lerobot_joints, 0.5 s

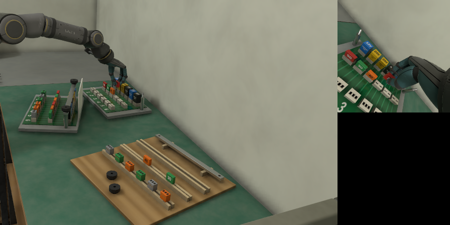R joints -25 58 -9 49 -6 35 22, 683 219 94, 5 1 -100, 99 9 5, 5, tips 12 32 104, 20 49 105, 6 49 105. Torso joints 502. Base. Camera 181 -1110 590, 45 80 -39, 89 -45 11
{"j1.pos": -25.0, "j2.pos": 58.2, "j3.pos": -9.0, "j4.pos": 48.9, "j5.pos": -6.1, "j6.pos": 35.0, "j7.pos": 21.6, "grip.pos": 6, "thumb_x.pos": 12.4, "thumb_y.pos": 31.6, "thumb_z.pos": 104.4, "index_x.pos": 19.9, "index_y.pos": 48.8, "index_z.pos": 104.8, "middle_x.pos": 5.7, "middle_y.pos": 48.8, "middle_z.pos": 105.0, "t1.pos": 502.5, "forward.pos": 0.0, "left.pos": 0.0, "turn_left.pos": 0.0}

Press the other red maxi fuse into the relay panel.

{"j1.pos": -27.9, "j2.pos": 56.4, "j3.pos": -12.4, "j4.pos": 58.2, "j5.pos": -7.7, "j6.pos": 24.8, "j7.pos": 25.9, "grip.pos": 0, "thumb_x.pos": 12.6, "thumb_y.pos": 40.8, "thumb_z.pos": 101.3, "index_x.pos": 18.6, "index_y.pos": 44.8, "index_z.pos": 103.3, "middle_x.pos": 5.1, "middle_y.pos": 43.6, "middle_z.pos": 102.8, "t1.pos": 502.5, "forward.pos": 0.0, "left.pos": 0.0, "turn_left.pos": 0.0}
